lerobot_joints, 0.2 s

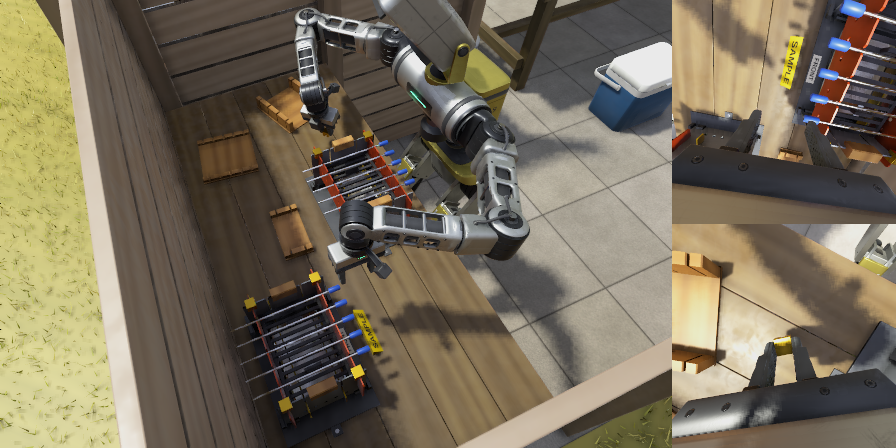R joints 86 59 -95 129 -87 100 -146, 283 -241 60, -24 -18 -95, -61 80 0, 22. L joints 109 57 -95 86 -81 101 -63, 475 337 207, 0 0 -100, 100 -5 0, 60. Torso joints 326. Base. Camera 688 748 1096, -22 -51 -83, -90 44 -4
{"right_j1.pos": 86.4, "right_j2.pos": 59.0, "right_j3.pos": -95.2, "right_j4.pos": 129.3, "right_j5.pos": -86.8, "right_j6.pos": 99.5, "right_j7.pos": -146.3, "right_grip.pos": 20, "left_j1.pos": 108.6, "left_j2.pos": 56.8, "left_j3.pos": -94.8, "left_j4.pos": 86.3, "left_j5.pos": -80.7, "left_j6.pos": 101.4, "left_j7.pos": -62.9, "left_grip.pos": 55, "t1.pos": 325.7, "forward.pos": 0.0, "left.pos": 0.0, "turn_left.pos": 0.0}

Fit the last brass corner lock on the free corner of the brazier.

{"right_j1.pos": 92.9, "right_j2.pos": 57.4, "right_j3.pos": -91.5, "right_j4.pos": 129.6, "right_j5.pos": -77.5, "right_j6.pos": 104.0, "right_j7.pos": -142.8, "right_grip.pos": 0, "left_j1.pos": 108.6, "left_j2.pos": 56.9, "left_j3.pos": -95.1, "left_j4.pos": 86.4, "left_j5.pos": -80.7, "left_j6.pos": 101.1, "left_j7.pos": -62.9, "left_grip.pos": 55, "t1.pos": 327.0, "forward.pos": 0.0, "left.pos": 0.0, "turn_left.pos": 0.0}
